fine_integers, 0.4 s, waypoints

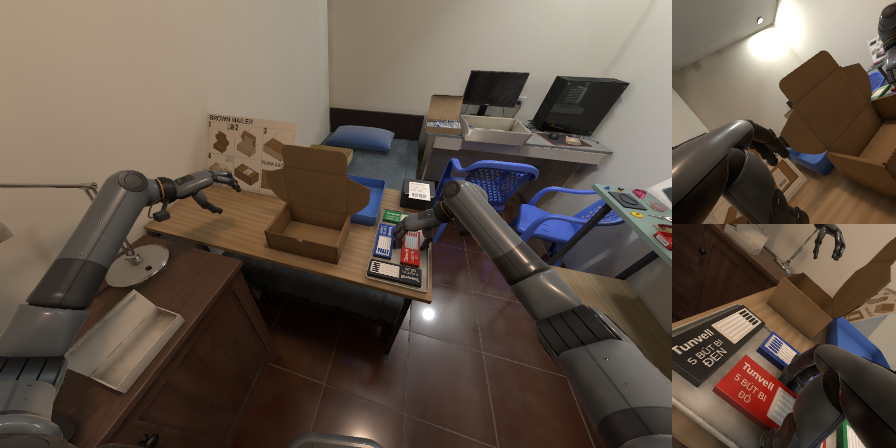R 647 -189 20, 0 0 -100, 17 98 0, 54, tips 17 10 124, 27 80 125, 6 80 125, -15 79 121. L 648 380 167, 43 -31 -85, -69 50 -53, 66, tips 17 -6 124, 27 -88 125, 6 -88 124, -16 -88 121. Base. Head 5 42. Camera 133 8 555, 74 7 -67, 9 -100 0
64657,-18917,1993,2739,31272,24,5376,1667,977,12368,2661,8044,12463,560,7963,12451,-1545,7898,12126,64760,37960,16690,-12720,24881,-7132,6587,1690,-573,12381,2729,-8770,12484,560,-8849,12434,-1628,-8811,12107,0,0,0,888,7321

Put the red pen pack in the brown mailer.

64659,-18980,3834,2859,31261,8,3666,1767,2485,12268,2613,7317,12422,560,7741,12402,-1569,7757,12115,64787,37940,16694,-12741,24896,-7099,6602,1703,-490,12338,2750,-8788,12484,560,-8795,12410,-1644,-8793,12106,-30,0,0,891,7321
